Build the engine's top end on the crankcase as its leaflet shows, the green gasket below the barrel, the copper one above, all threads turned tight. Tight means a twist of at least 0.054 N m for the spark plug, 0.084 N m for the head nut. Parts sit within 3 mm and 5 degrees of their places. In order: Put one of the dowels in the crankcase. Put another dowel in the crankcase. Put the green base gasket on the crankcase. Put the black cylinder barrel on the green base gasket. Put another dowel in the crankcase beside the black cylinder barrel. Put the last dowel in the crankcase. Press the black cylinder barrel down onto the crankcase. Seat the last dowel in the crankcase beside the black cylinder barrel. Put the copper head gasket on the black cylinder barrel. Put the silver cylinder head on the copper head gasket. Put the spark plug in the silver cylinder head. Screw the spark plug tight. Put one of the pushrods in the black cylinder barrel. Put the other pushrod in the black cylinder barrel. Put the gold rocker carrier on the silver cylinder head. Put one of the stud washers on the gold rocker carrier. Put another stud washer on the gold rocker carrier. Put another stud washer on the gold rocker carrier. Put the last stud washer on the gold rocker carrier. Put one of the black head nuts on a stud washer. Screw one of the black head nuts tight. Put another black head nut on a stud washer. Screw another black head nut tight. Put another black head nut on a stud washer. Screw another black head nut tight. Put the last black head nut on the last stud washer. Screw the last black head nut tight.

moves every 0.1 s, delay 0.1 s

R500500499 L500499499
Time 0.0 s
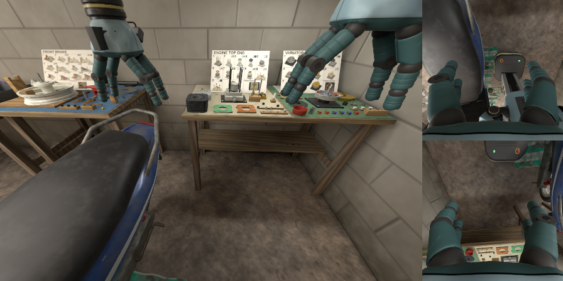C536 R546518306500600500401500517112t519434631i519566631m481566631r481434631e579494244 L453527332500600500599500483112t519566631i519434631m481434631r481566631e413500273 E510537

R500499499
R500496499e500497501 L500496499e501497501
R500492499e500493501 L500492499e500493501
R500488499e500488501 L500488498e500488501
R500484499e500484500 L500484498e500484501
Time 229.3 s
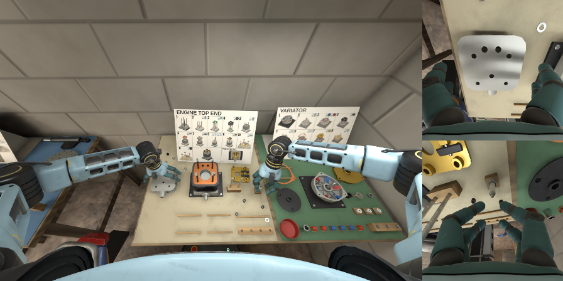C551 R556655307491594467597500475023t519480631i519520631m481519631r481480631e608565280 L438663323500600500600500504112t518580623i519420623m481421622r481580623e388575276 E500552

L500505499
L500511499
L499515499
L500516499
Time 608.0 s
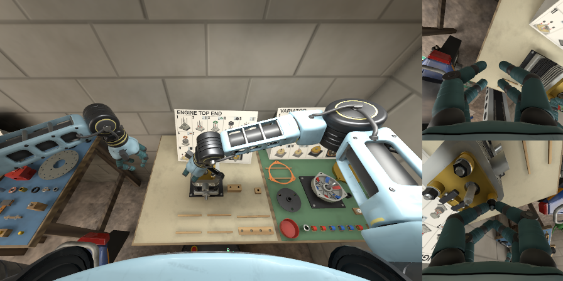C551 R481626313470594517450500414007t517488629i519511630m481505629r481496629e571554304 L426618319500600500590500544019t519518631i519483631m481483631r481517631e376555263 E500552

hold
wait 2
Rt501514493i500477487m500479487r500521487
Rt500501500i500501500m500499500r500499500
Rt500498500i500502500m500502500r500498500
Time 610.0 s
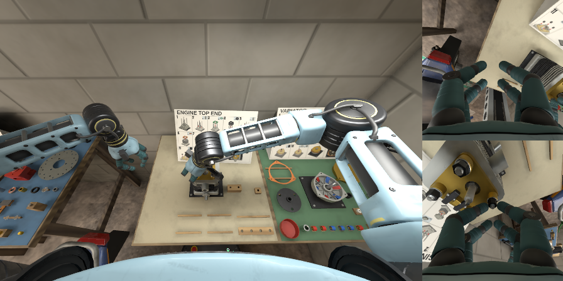C551 R481624313471594518447500415012t517487629i519515630m481509629r481492629e571554304 L426618319500600500590500544019t519518631i519483631m481483631r481517631e376555262 E500552

R508468503500492500500t501497501i500503500m500507501r500492501
R514475506500484500500t501496502i500503501m500508501r500492501
R519488509500479500500t501496502i500503501r500492501
R519503509500478500500t501497501m500505501r500495501
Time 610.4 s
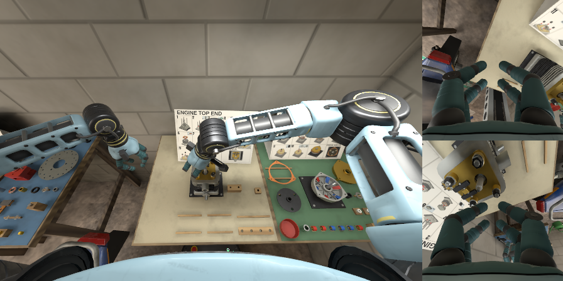C551 R484616315470594515457500410017t518484630i519517630m481515630r481485630e574549303 L426618319500600500590500544019t519518631i519483631m481483631r481517631e376555262 E500552

R516512508500482500500
R510512505500488500500
Rt500499500
Rr500499500
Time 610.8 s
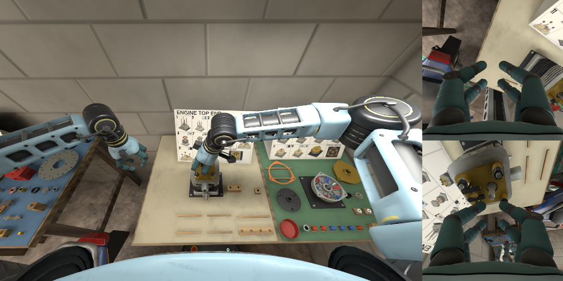C551 R488618317467594508475500403021t518482631i519518631m481518631r481482631e580550301 L426618319500600500590500544019t519518631i519483631m481483631r481517631e375555262 E500552

hold
hold
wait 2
R502506498
R502512498501501500500
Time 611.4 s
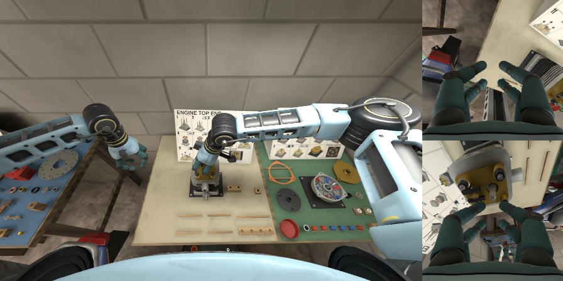C551 R488619317467594508476500403021t518481631i519518631m481518631r481481631e580551301 L426618319500600500590500544019t519518631i519483631m481483631r481517631e375555262 E500552

R502516498
R501516498
R501512498
hold
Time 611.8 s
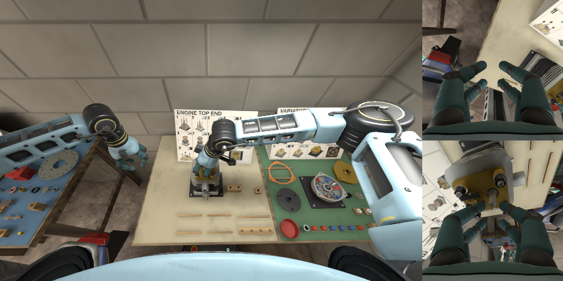C551 R488624317467594509475500403022t518481631i519518631m481518631r481481631e580553301 L426618319500600500590500544019t519518631i519483631m481483631r481517631e375555262 E500552

hold
Rt500504500i500496500m500495500r500505500
hold
Rt500504500
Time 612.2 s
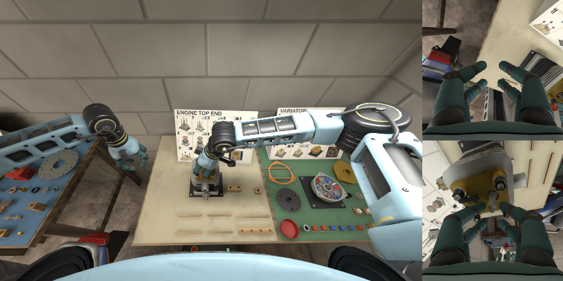C551 R488625317467594509475500403019t518482631i519517631m481517631r481483631e580554301 L426618319500600500590500544019t519518631i519483631m481483631r481517631e375555262 E500552

Rt500504500i500496500m500495500r500505500
Rt500504500i500496500m500495500r500505500
Rt500504500i500496500
Rt501500500i500500501m500499500r500501500
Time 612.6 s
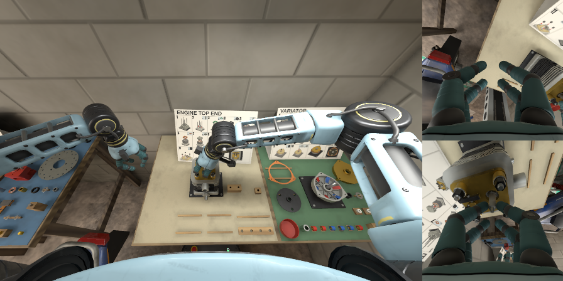C551 R488625317467594509475500403010t518487631i519513631m481511631r481488631e580554301 L426618319500600500590500544019t519518631i519483631m481483631r481517631e375555262 E500552

Rt500509496i500486494m500487494r500513494
Rt500518490i500473484m500474484r500526484
Rt500524486i500465476m500467477r500533477
Rm500471479r500529479
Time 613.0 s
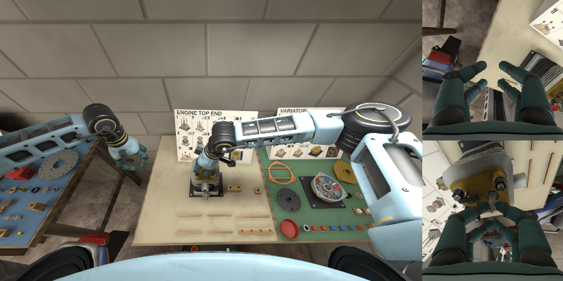C551 R488625317467594509475500403006t518489630i519511630m481505629r481495628e580554301 L426618319500600500590500544019t519518631i519483631m481483631r481517631e376555262 E500552

Rt500523487i500466477m500471479
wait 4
R501498499
hold
hold
R502498500500513500500
R502498501500527500500
R503498502500537500500e494499502
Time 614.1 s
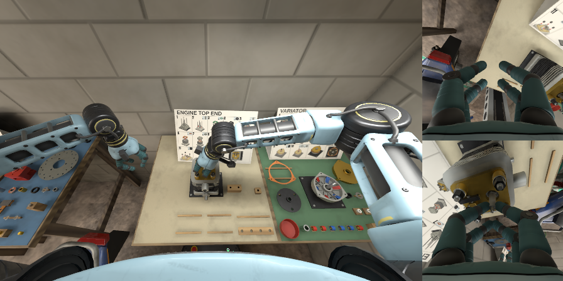C551 R488625317468594511468500405006t518489630i519511630m481505628r481495628e580554301 L426618318500600500590500544019t519518631i519483631m481483631r481517631e375555262 E500552

R503498502500539500500
R503498502500529500500t501521489i500469479m500474482r500526482
Ri500468478m500473481r500527481
Rt501523488i500466477m500471479r500529480
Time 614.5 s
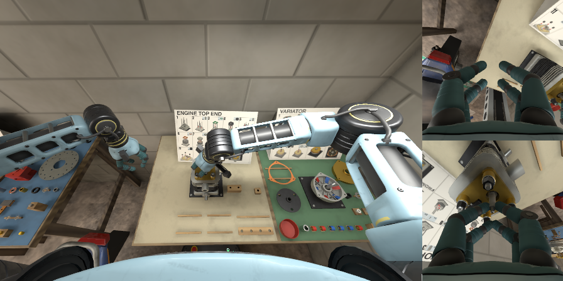C551 R489626318474594522435500424006t517489630i519510630m481505628r481495628e578555302 L426619319500600500590500544019t519518631i519483631m481483631r481517631e376555262 E500552

R501498500t501523487
R500498500501501500500
hold
hold
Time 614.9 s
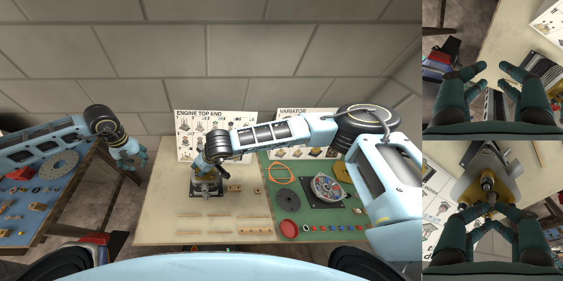C551 R489626318475594523433500426005t518489630i519510630m481505628r481495628e577555302 L426619319500600500590500544019t519518631i519483631m481483631r481517631e375555262 E500552

hold
Rt500512495i500481491m500484491r500516491
Rt499500500i500501500m500499500r500500499
Rt500498500i500502500m500502500r500498500
Rt500496500i500504500m500504500r500496500
Rr500497500
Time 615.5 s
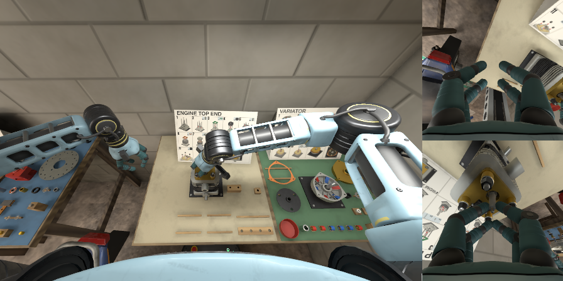C551 R489626319475594523433501426009t517487630i519513631m481506629r481493629e577555302 L426619319500600500590500544019t519518631i519483631m481483631r481517631e375555262 E500552

Ri500502500m500503500
Ri500502500m500505501r500495501
Rt501499500i500502500m500507501r500494501
Rt501498501i500502501m500507502r500494502
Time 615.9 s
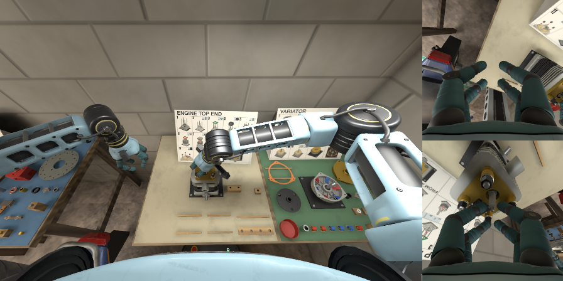C551 R489625319475594523433501426015t518484630i519515630m481511629r481489629e577555302 L426619319500600500590500544019t519518631i519483631m481483631r481517631e376555262 E500552

Ri500502501r500495502
Rm500504501
Ri500501500
Rr500498500
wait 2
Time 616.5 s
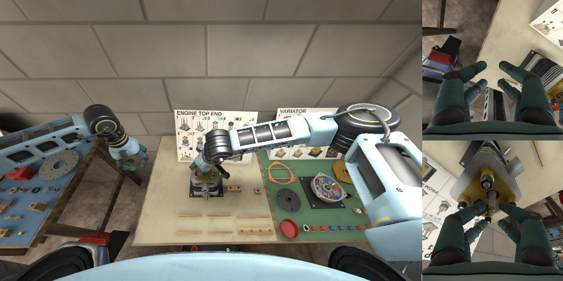C551 R489625319475594523433501426019t519482631i519518631m481518631r481482631e577555302 L426619319500600500590500544019t519518631i519483631m481483631r481517631e376555262 E500552

hold
hold
R502500499
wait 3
R501491499t500499500i500501500m500501500
R501482500499498500500
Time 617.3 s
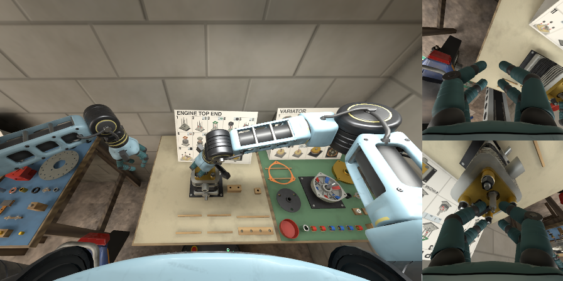C551 R489626319475594523433501426019t519482631i519518631m481518631r481482631e577555302 L426619319500600500590500544019t519518631i519483631m481483631r481517631e376555262 E500552

R503470502499492499500e504482499 Le500500501
R505462505498485497500
R508458509497478495500
R509460512496472494500
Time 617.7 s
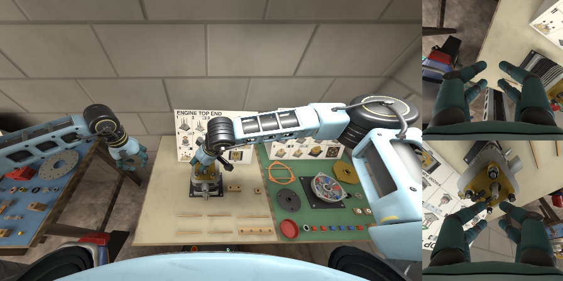C551 R490616320475595520441501420021t519481631i519519631m481519631r481482631e579550302 L426618319500600500590500544019t519518631i519483631m481483631r481517631e376555262 E500552

R510477514496468493500
R510497514497466493500
R509519513498468493500
R508533511498472494500
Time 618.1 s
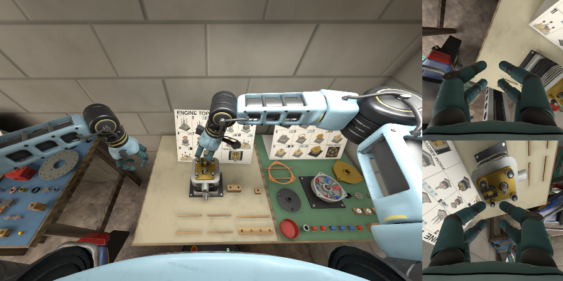C551 R493609324478597507472500404021t519481631i519519631m481519631r481482631e579546302 L426618319500600500590500544019t519518631i519483631m481483631r481517631e375555262 E500552

R507535508499479495500
R506529505500485497500
R504518502501491498500
R503509500
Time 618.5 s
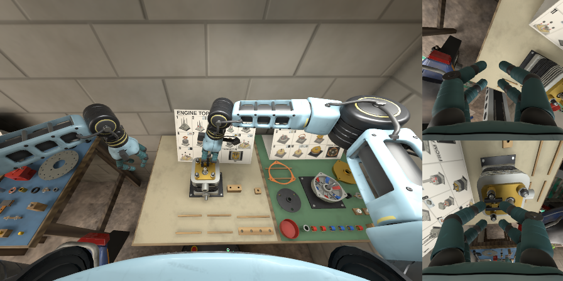C551 R495620327482598500496499400021t519481631i519519631m481519631r481482631e577551302 L426618318500600500590500544019t519518631i519483631m481483631r481517631e376555262 E500552

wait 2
R501500499500500500500
hold
R501499499
hold
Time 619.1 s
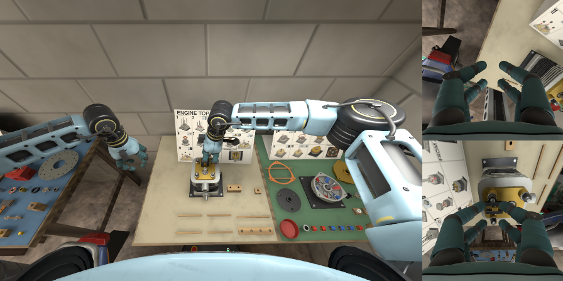C551 R495622327483599500499500400021t519481631i519519631m481519631r481482631e576552303 L426618319500600500590500544019t519518631i519483631m481483631r481517631e376555262 E500552

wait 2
R501505498500497500500
R501510498500495500500
R501513498
R501513498
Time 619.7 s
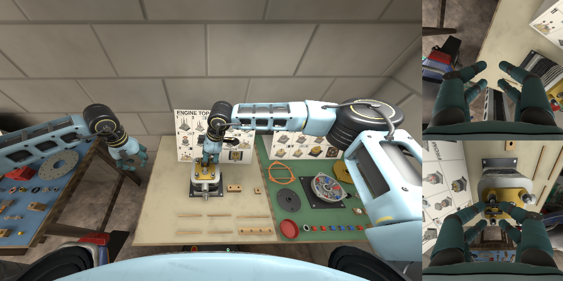C551 R495623327483599500501500400021t519481631i519519631m481519631r481482631e576553303 L426618319500600500590500544019t519518631i519483631m481483631r481517631e375555262 E500552

R501509498
hold
hold
Rt500505500i500495500m500495500r500505500
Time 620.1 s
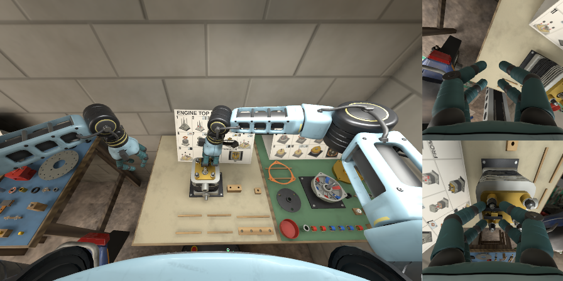C551 R495626327483599499503500400021t519481631i519519631m481519631r481482631e575555303 L426618318500600500590500544019t519518631i519483631m481483631r481517631e375555262 E500552

hold
Rt500505500i500495500
Rt500505500i500495500m500495500r500505500
Rt500501500i500495500m500495500r500505500
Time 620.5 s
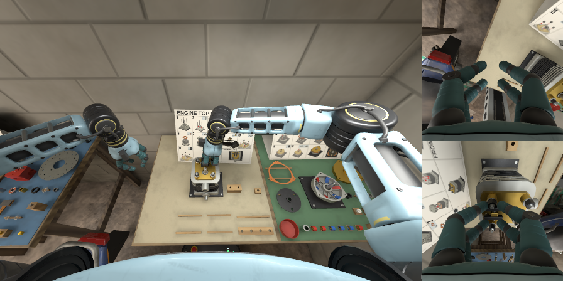C551 R495626327483599499503500400013t519486631i519515631m481515631r481486631e575555303 L426618319500600500590500544019t519518631i519483631m481483631r481517631e376555262 E500552

Ri500498500r500505500
Ri500500499m500495500r500505500
Ri500500499m500495500r500505500
Rm500495500r500505500
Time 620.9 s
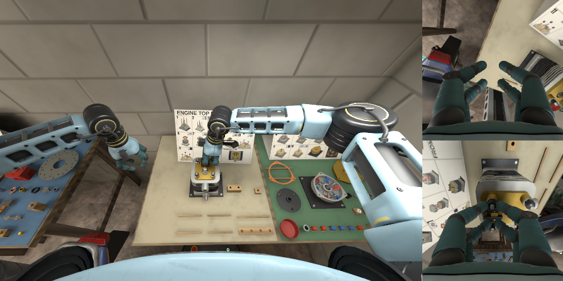C551 R495626327483599499503500400011t519486632i519513632m481510631r481491631e575555303 L426618319500600500590500544019t519518631i519483631m481483631r481517631e375555262 E500552

R501500499t500502499m500497500r500502500
Rt500513494i500482492m500484491r500516491
Rt500524487i500466479m500469477r500531477
Rt500530481i500458467m500461465r500540464
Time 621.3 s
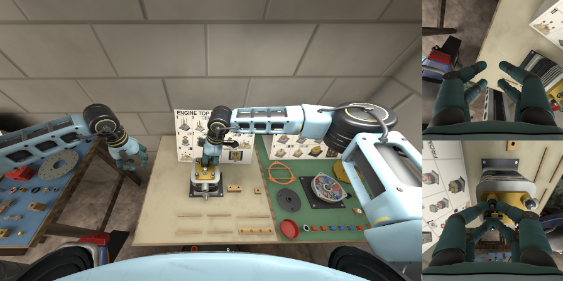C551 R495626327483599499503500400008t519488631i519512631m481506631r481495631e575555303 L426618318500600500590500544019t519518631i519483631m481483631r481517631e376555262 E500552

Rm500462467r500538466
hold
Rt500528483
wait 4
R502498498
hold
hold
hold
R501498500500512500500
R502498502500525500500
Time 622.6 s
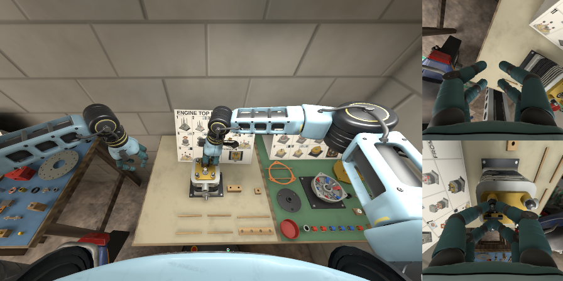C551 R496627327483598499502500400006t519489630i519511630m481505630r481496630e576555302 L426618318500600500590500544019t519518631i519483631m481483631r481517631e376555262 E500552

R502498503500534500500
R502498503500535500500
R502498502500525500500
R502498501500514500500
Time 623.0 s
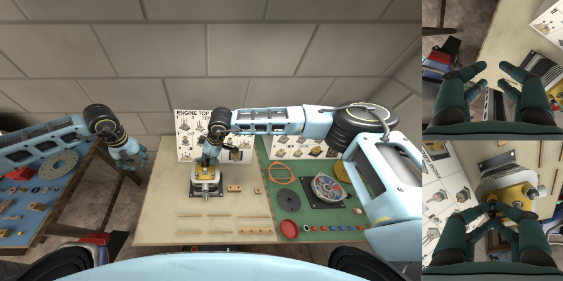C551 R496627328484599505468500405006t517489630i519511630m481505630r481496630e576555302 L426618318500600500590500544019t519518631i519483631m481483631r481517631e375555262 E500552

hold
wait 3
Rt501515493i500476487m500478486r500522486
Rt500499500i500499500m500501500r500501500
Rt500498500i500502500m500502500r500498500
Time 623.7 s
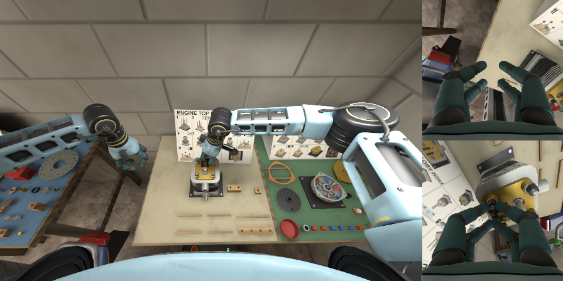C551 R496626329484599506461499408007t516488630i519512630m481505630r481495630e576555303 L426618319500600500590500544019t519518631i519483631m481483631r481517631e375555262 E500552

Rt500496500i500504500m500504500r500496500
Rt500496499i500504499m500503499r500496499
Rt500497500
Rt500501500m500502500r500498500
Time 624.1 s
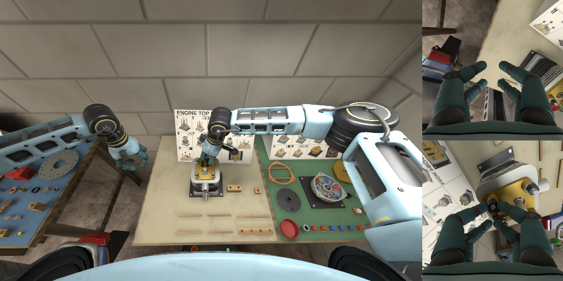C551 R496626329484599506461500408016t516484630i519516631m481509630r481491630e576554303 L426618319500600500590500544019t519518631i519483631m481483631r481517631e376555262 E500552

R501500498t501500501i500500501m500507501r500493501
Rt502500501i500500501r500493501
Rm500506501r500493501
Rt501499500
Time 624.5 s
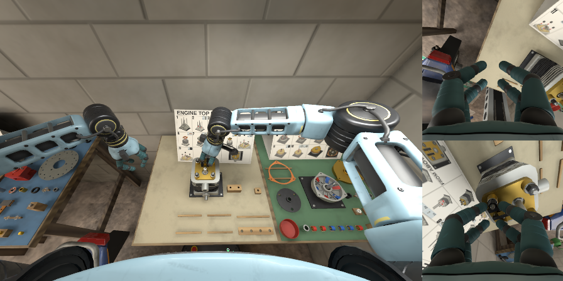C551 R496626329484599506461500408018t518484631i519517631m481515630r481486631e576554303 L426618319500600500590500544019t519518631i519483631m481483631r481517631e375555262 E500552

Rm500502500
hold
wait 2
R501490499
R503481498t500493500i500506500m500507500r500493500e502488500
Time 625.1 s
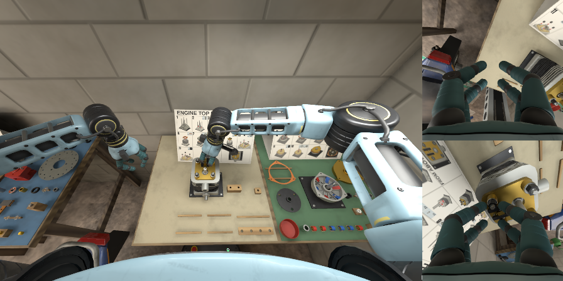C551 R496626329484599506461500408018t518483631i519517631m481517631r481483631e576554303 L426618319500600500590500544019t519518631i519483631m481483631r481517631e375555262 E500552

R511475497500500499500t500481500i500518500m500518500r500481500
R523475495499500497500t500480500i500520500m500520500r500480500
R543483491498500495500
R560492488498500494500
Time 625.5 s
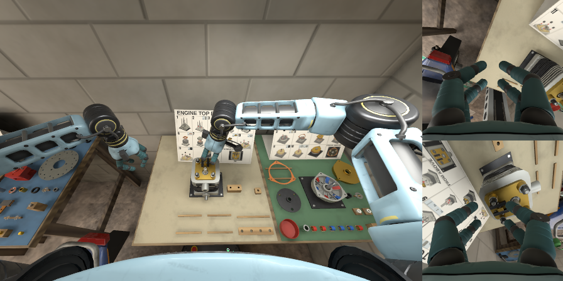C551 R500619328486599506461500408050t518466631i519532631m481532631r481467631e579550302 L426618318500600500590500544019t519518631i519483631m481483631r481517631e376555262 E500552

R572499485497500493500
R576501484496500492500
R573502484496500492500
R566502485496500493500
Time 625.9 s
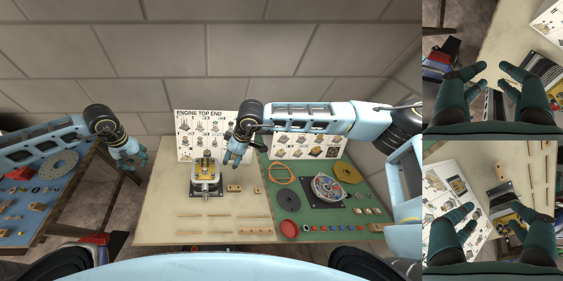C551 R522618324493600503461500408059t518462631i519537631m481538631r481463631e594548295 L426618319500600500590500544019t519518631i519483631m481483631r481517631e375555262 E500552

R553502488497500494500
R540501491498500495500
R525501494
R513501497499500498500
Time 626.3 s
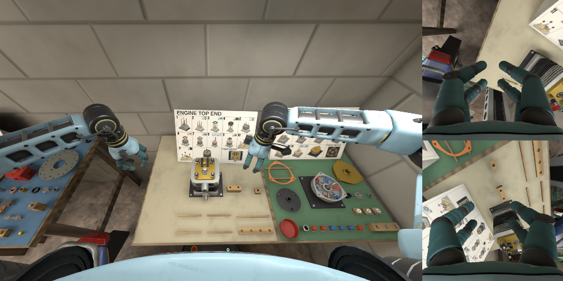C551 R539619320499600501461500408059t518462631i519537631m481538631r481462631e605548285 L426618319500600500590500544019t519518631i519483631m481483631r481517631e375555262 E500552

hold
R501500499
hold
hold
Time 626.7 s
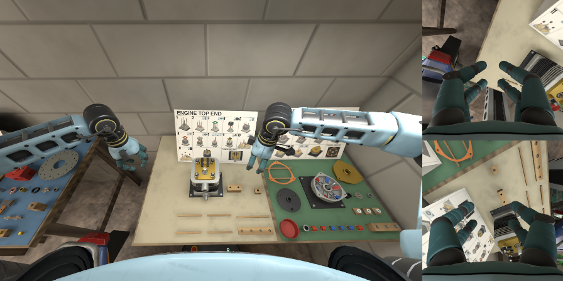C551 R541619320500600500461500408059t518462631i519537631m481538631r481462631e607548284 L426618319500600500590500544019t519518631i519483631m481483631r481517631e375555262 E500552

hold
hold
R500500499
hold
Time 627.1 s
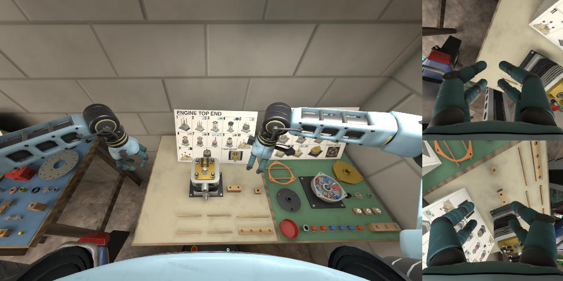C551 R541619320500600500461500408059t518462631i519537631m481538631r481462631e607548284 L426618319500600500590500544019t519518631i519483631m481483631r481517631e375555262 E500552

hold
hold
hold
hold
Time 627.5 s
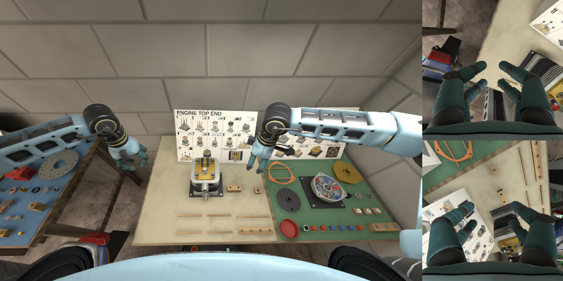C551 R541619320500600500461500408059t518462631i519537631m481538631r481462631e607548284 L426618319500600500590500544019t519518631i519483631m481483631r481517631e375555262 E500552

done
